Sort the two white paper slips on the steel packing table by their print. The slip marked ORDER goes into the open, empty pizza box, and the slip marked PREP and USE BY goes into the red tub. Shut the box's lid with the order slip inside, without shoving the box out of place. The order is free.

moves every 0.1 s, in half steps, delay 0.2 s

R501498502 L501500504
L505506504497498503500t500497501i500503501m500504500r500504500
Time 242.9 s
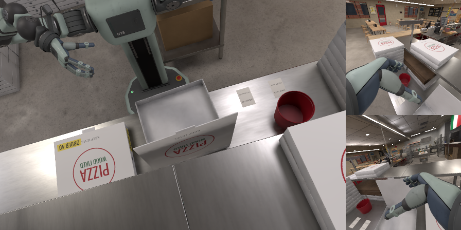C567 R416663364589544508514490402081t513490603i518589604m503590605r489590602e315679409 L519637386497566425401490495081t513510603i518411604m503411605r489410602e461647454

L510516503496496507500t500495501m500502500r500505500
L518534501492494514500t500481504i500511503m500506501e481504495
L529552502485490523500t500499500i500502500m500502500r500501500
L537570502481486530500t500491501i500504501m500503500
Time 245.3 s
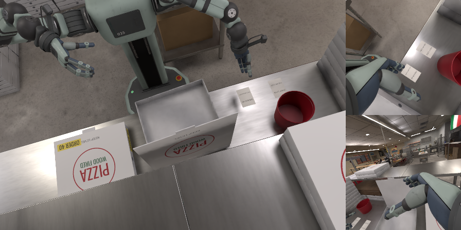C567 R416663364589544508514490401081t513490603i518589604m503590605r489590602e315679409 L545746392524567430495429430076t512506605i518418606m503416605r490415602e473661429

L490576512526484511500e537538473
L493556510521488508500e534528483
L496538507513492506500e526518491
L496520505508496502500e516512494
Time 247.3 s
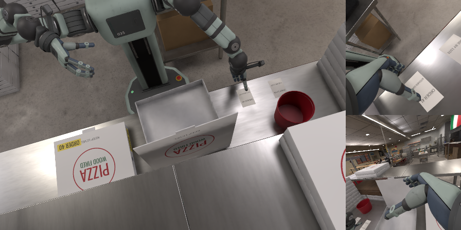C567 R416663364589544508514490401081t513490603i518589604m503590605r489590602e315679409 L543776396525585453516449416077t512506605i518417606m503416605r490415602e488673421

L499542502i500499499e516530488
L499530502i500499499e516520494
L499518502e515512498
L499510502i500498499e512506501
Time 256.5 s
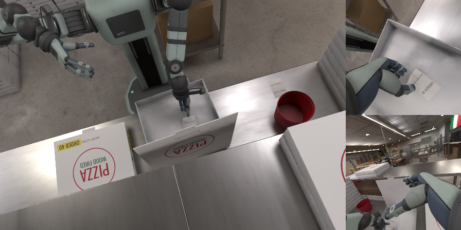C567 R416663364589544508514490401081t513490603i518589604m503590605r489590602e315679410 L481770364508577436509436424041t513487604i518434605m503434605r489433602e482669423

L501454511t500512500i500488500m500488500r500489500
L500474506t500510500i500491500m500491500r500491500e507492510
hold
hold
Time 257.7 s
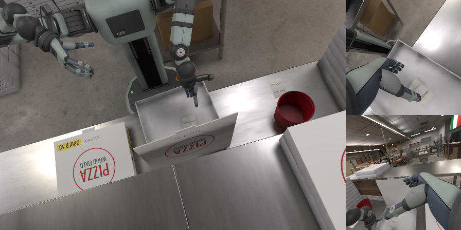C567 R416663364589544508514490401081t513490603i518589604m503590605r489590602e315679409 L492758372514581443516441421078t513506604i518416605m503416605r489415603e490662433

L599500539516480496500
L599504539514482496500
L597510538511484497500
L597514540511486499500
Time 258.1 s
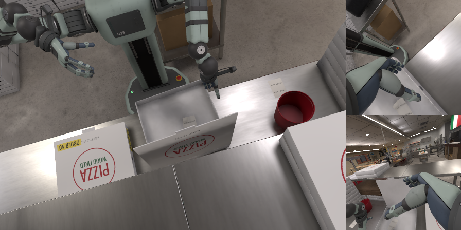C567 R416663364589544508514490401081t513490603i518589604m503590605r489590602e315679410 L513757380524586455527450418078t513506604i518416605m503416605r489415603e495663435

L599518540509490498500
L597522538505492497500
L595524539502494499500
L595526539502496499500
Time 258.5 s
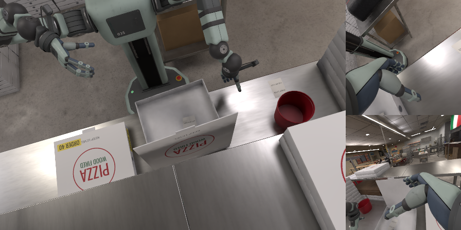C567 R416663364589544508514490401081t513490603i518589604m503590605r489590602e315679409 L534761389528589464534456417078t513506604i518416605m503416605r489415603e501667434

L595526539502496499500
L595526539504496499500
L593524537502496499500
L584522534502496499500
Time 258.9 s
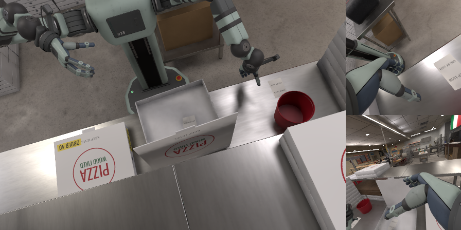C567 R416663364589544508514490401081t513490603i518589604m503590605r489590602e315679410 L552766397529590467537458417078t513506604i518416605m503416605r489415603e509673434

L570518530502496499500
L550512522
L529508515
L512502508
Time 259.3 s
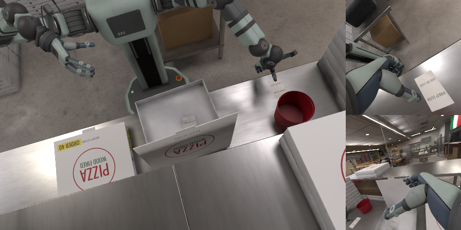C567 R417663364589544508514490401081t513490603i518589604m503590605r489590602e315679409 L572772405531591471539460417078t513506604i518416605m503416605r489415603e516682433

hold
L498498501
hold
hold
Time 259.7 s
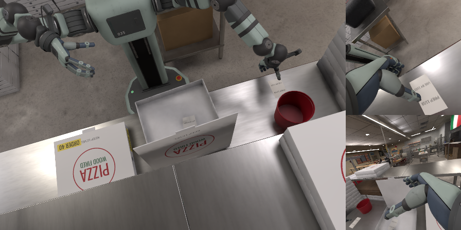C567 R416663364589544508514490401081t513490603i518589604m503590605r489590602e315679410 L575772406531590470539460417078t513506604i518416605m503416605r489415603e518685433

hold
hold
L496498501
hold
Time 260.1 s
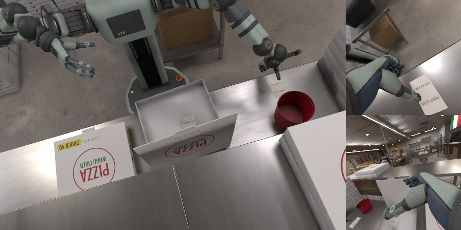C567 R416663364589544508514490401081t513490603i518589604m503590605r489590602e315679410 L575772406531590470539460417078t513506604i518416605m503416605r489415603e518685433

hold
hold
L501512502504498501500
L504528501505498504500
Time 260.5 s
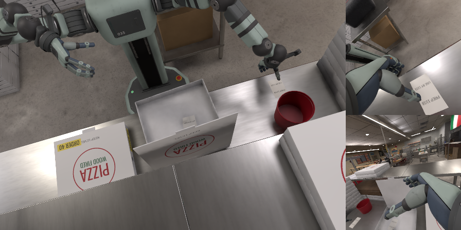C567 R416663364589544508514490401081t513490603i518589604m503590605r489590602e315679409 L575772406531590470539460417078t513506604i518416605m503416605r489415603e518685433

L506544500507498504500
L506552500509498505500
L504548499507500504500
L502534501
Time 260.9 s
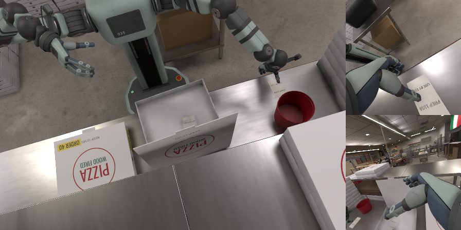C567 R416663364589544508514490401081t513490603i518589604m503590605r489590602e315679410 L576779406529592475541464416078t513506604i518416605m503416605r489415603e519691430

L499520504
L498512506
L497508512492500498500
L496508522485502496500
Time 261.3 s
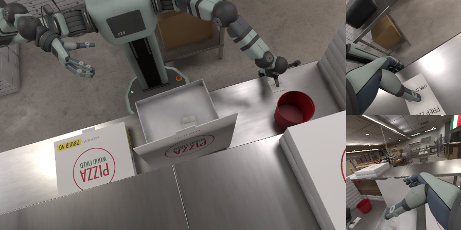C567 R416663364589544508514490401081t513490603i518589604m503590605r489590602e315679410 L577786406528593477542467415079t513507604i518416605m503416605r489415603e520699428

L494510536475502493500t500497501
L492512543467502491500t500496501e530444577
L489512547465504490500t500495501
L489512545465504492500
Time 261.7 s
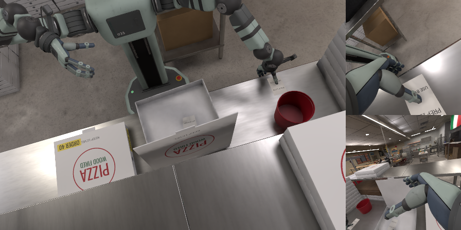C567 R416663364589544508514490401081t513490603i518589604m503590605r489590602e315679410 L576789410531588464539453421080t513509604i518416605m503416605r489415603e524692436

L492510535471502494500t500496501
L493506523479500494500
L494494513
L499484504t500497501
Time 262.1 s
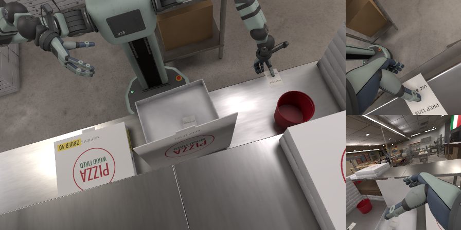C567 R416663365589544508514490402081t513490603i518589604m503590605r489590602e315679410 L574791418535575444534434433078t513506604i518416605m503416605r489415603e530685455

L501476496498502499500t500499500
L504472495495502496500t500499500i500502500m500502500r500501500
L506472493495500496500t500497500i500506500m500505500r500504500
L509474490495500496500t500497500
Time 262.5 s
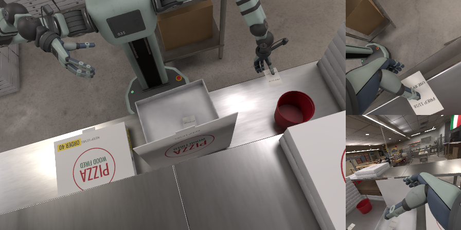C567 R417663364589544508514490401081t513490603i518589604m503590605r489590602e315679409 L574788418536573442533431435075t513504605i518416605m503416605r489415603e530683459

L507478490495500496500t500497500i500505500m500505500r500504500
L505484491495500496500t500497499i500505500m500505500r500504500
L501490496496500499500i500506500m500505500r500504500
Lt500497500i500505500m500505500r500504500
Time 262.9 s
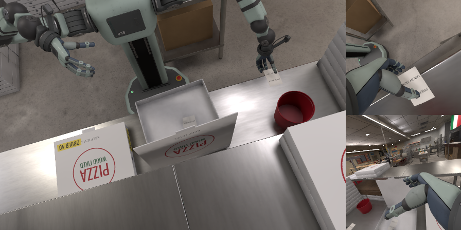C567 R417663364589544508514490401081t513490603i518589604m503590605r489590602e315679409 L576783415538569438531428438066t513500605i518422605m503421605r489419603e529680461

Lt500495500i500505500m500505500r500504500
L499498502t500494500i500505500m500505500r500504500
Li500505500m500505500r500504500
Lt500495500i500505500m500505500r500504500
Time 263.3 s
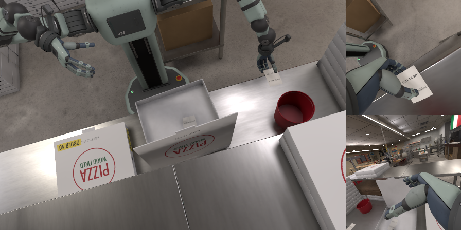C567 R417663364589544508514490401081t513490603i518589604m503590605r489590602e315679409 L576782415538568438531427439055t513496605i518429605m503427605r489424602e529680461

Lt500495500i500505500m500505500r500504500
Lt500495500i500505500m500505500r500505500
Lt500495500i500505500m500505500r500505500
Lt500496500i500505500m500505500r500505500
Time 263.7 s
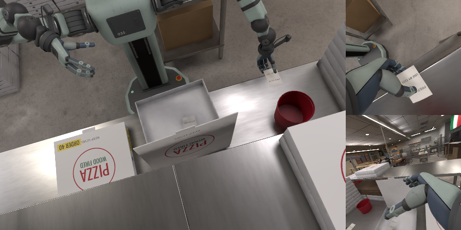C567 R417663364589544508514490401081t513490603i518589604m503590605r489590602e315679409 L576782415538568438531427439045t513491604i518434605m503433605r489428602e529680461

Lt500496500i500505500m500505500r500505500
Lt500496500i500505500m500505500r500505500
Lt500496500i500505500m500505500r500506500
Lt500496500i500505500m500505500r500506500
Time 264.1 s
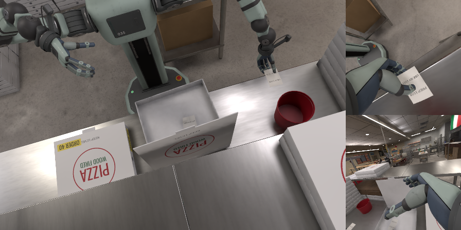C567 R416663364589544508514490401081t513490603i518589604m503590605r489590602e315679409 L576782415538568438531427439033t513485604i518441605m503439605r489435603e529680461

Lt500496500i500505500m500505500r500506500
Lt500496500i500505500m500505500r500506500
Lt500496500i500505500m500505500r500506500
Lt500496500i500505500m500505500r500506500
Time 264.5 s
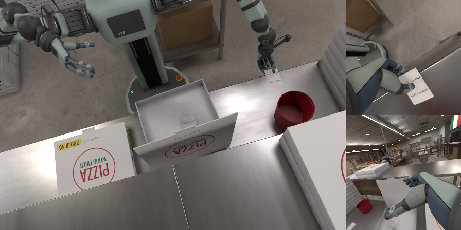C567 R416663364589544508514490401081t513490603i518589604m503590605r489590602e315679409 L576782415538568438531427439022t513481604i518446605m503445605r489442603e529680461

Lt500495500i500505500m500505500r500506500
Lt500495500i500505500m500505500r500506500
Lt500495500i500506500m500506500r500506500
Lt499495500i500506500m500506500r500506499
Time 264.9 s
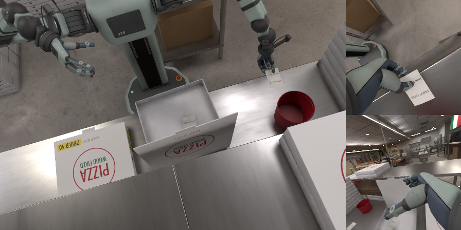C567 R416663364589544508514490401081t513490603i518589604m503590605r489590602e315679409 L576782415538568438531427439013t513477604i518452605m503450606r489448603e529680461

Lt499495500i500506499m500506500r500506499
Lt500495500i500506498m500506499r500506500
Lt500495500m500505500r500505500
Lt500494500r500505500
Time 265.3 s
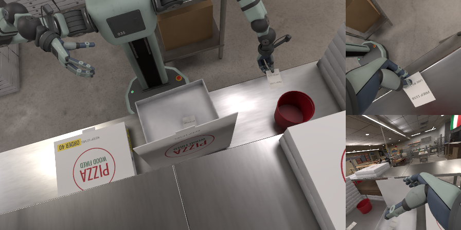C567 R416663364589544508514490401081t513490603i518589604m503590605r489590602e315679409 L576782415538568438531427439000t512470605i518459605m503458606r489456602e529680461

Lt500493499
Lt500492499m500502499
Lt500492497m500503498
Lt501488496i499505498m501505497
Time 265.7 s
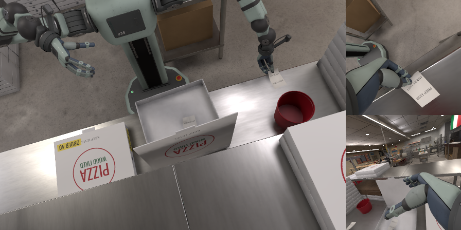C567 R416663364589544508514490401081t513490603i518589604m503590605r489590602e315679409 L576782415538568438531427439000t513469606i518459605m503460607r489462602e529680461

Lt501484494i499508497m501506497
hold
Lm500505497
hold
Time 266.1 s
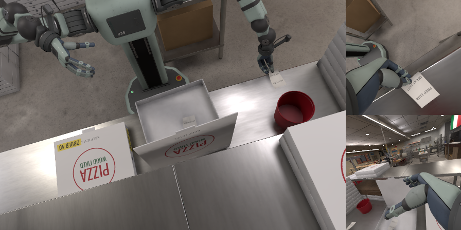C567 R416663364589544508514490401081t513490603i518589604m503590605r489590602e315679409 L576782415538568438531427439000t513468605i518458605m504461606r489462602e529680461

L499490498502502499500
L500480494506506500500
L501462488511510497500
L504446480516516496500
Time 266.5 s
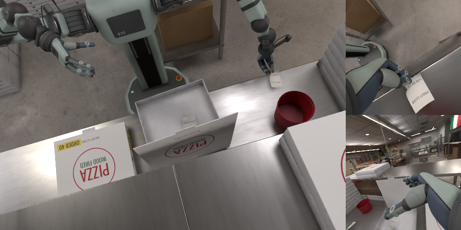C567 R417663364589544508514490401081t513490603i518589604m503590605r489590602e315679409 L576781414538569438530428438000t513468605i519459605m503462605r489462602e529680461

L503432474519524493500
L504424472522530490500
L506422473523534486500i498508497
L505426474521538483500
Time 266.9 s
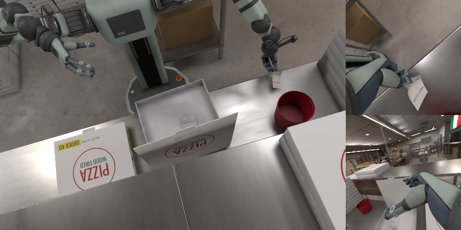C567 R417663364589544508514490401081t513490603i518589604m503590605r489590602e315679409 L577771411533574441520434428000t513468605i519459605m503462605r489462602e523675454

L505428474519540483500
L505428474520540481500
L505430474520540481500
L505434474520542481500
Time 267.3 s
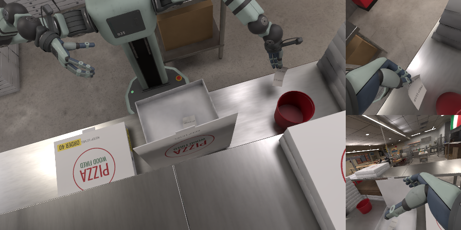C567 R416663364589544508514490401081t513490603i518589604m503590605r489590602e315679409 L579753404525581446487448416000t513467605i519458605m503462605r489462602e512668445

L507442469519542483500
L510452465519540483500
L511464460518542480500
L511476455518542480500
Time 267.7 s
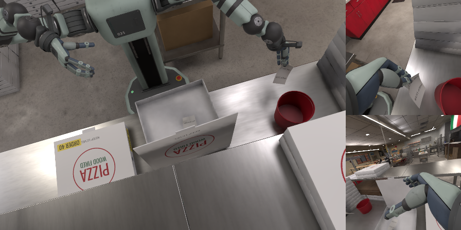C567 R416663364589544508514490401081t513490603i518589604m503590605r489590602e315679409 L580741399521585451459462417000t513468605i519458605m503462605r489462602e503665438

L510484451519542483500
L510490449519540483500
L513492448518540482500
L513492448518542480500
